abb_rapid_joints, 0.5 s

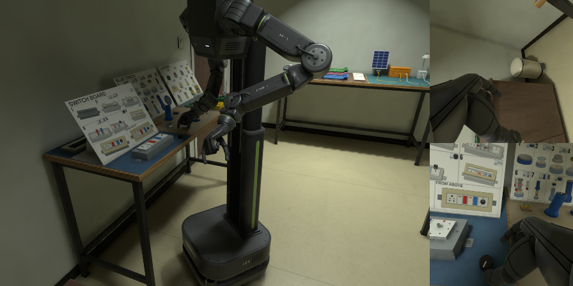R joints -45 22 -39 108 -69 -67 155, 161 -174 50, 50 18 -85, 34 -94 0, 34, tips 13 7 105, 13 71 105, 5 37 62, -8 34 55, -17 33 50. L joints -53 53 -4 129 -26 -51 45, 261 379 138, 10 50 -86, -98 18 0, 43, tips 12 -1 104, 13 -77 105, 6 -37 62, -8 -34 55, -18 -33 50. Torso joints 921. Base. Camera 659 1122 567, -43 -81 -40, -88 47 -1
T_ROB_R: MoveAbsJ [-45.4,22.1,-38.5,108.2,-68.5,-66.9,155.1], vmax, fine, tool0;
T_ROB_R: g_MoveTo 34.0;
T_ROB_R: Set_thumb [12.8,7.4,104.5];
T_ROB_R: Set_index [12.8,71.5,105.3];
T_ROB_R: Set_middle [5.0,36.6,62.3];
T_ROB_R: Set_ring [-7.9,34.0,55.4];
T_ROB_R: Set_little [-17.5,32.9,50.2];
T_ROB_L: MoveAbsJ [-53.3,52.9,-3.7,128.5,-25.7,-51.1,44.8], vmax, fine, tool0;
T_ROB_L: g_MoveTo 43.2;
T_ROB_L: Set_thumb [12.4,-1.4,104.2];
T_ROB_L: Set_index [12.7,-77.4,105.3];
T_ROB_L: Set_middle [5.6,-37.0,61.9];
T_ROB_L: Set_ring [-8.0,-33.7,55.4];
T_ROB_L: Set_little [-17.7,-32.5,50.3];
Set_torso [920.5];
Set_base [0.0,0.0,0.0];

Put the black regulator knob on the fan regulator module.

T_ROB_R: MoveAbsJ [-45.0,21.7,-38.6,107.6,-68.4,-66.8,154.9], vmax, fine, tool0;
T_ROB_R: g_MoveTo 33.0;
T_ROB_R: Set_thumb [12.8,8.9,104.5];
T_ROB_R: Set_index [12.8,69.9,105.3];
T_ROB_R: Set_middle [5.0,36.7,61.9];
T_ROB_R: Set_ring [-7.9,34.1,54.9];
T_ROB_R: Set_little [-17.3,32.9,50.1];
T_ROB_L: g_MoveTo 42.8;
T_ROB_L: Set_thumb [12.4,-1.3,104.1];
T_ROB_L: Set_index [12.6,-77.5,105.3];
T_ROB_L: Set_middle [5.7,-36.8,61.4];
T_ROB_L: Set_ring [-8.1,-34.0,55.2];
T_ROB_L: Set_little [-18.0,-33.1,49.7];
Set_base [-0.1,0.0,0.0];
